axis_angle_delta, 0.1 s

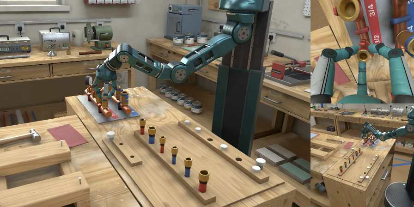R 499 -463 103, 0 -17 -99, -20 97 -16, 25, tips 0 -18 151, 20 12 152, -18 10 151. Base. Camera 1511 378 594, -81 -46 -37, -50 87 3

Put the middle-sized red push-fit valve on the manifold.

position: 0.1 0.0 1.1; gripper: 3.7; thumb: 0.0 -1.0 0.1; index: 0.6 0.3 0.0; middle: -0.8 0.5 0.1
base: 0.0 0.0 0.0
